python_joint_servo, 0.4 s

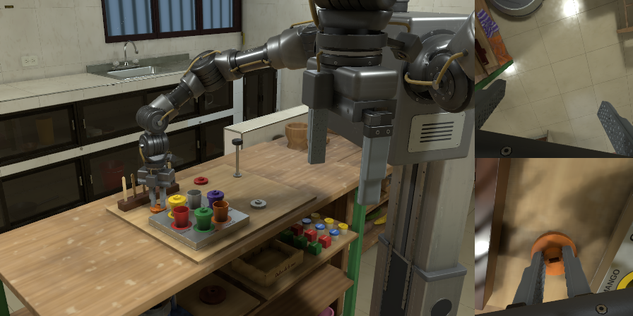R joints 70 49 -107 66 -55 0 51, 511 -490 35, 0 0 -100, -86 51 0, 22. L joints -11 136 19 124 -63 37 145, 381 423 490, 0 0 -100, 0 100 0, 110. Torso joints 931. Base. Camera 618 836 677, -26 -90 -35, -96 27 0
right.servo_j([1.219, 0.851, -1.875, 1.158, -0.958, 0.004, 0.883])
right.gripper.move(0.022)
left.servo_j([-0.189, 2.373, 0.323, 2.160, -1.099, 0.654, 2.537])
left.gripper.move(0.110)
torso.move(0.931)
base.move(0.000, 0.000, 0.000)

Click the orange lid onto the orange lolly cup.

right.servo_j([1.277, 0.893, -1.874, 1.251, -1.009, -0.014, 0.850])
right.gripper.move(0.013)
left.servo_j([-0.186, 2.372, 0.322, 2.162, -1.100, 0.654, 2.537])
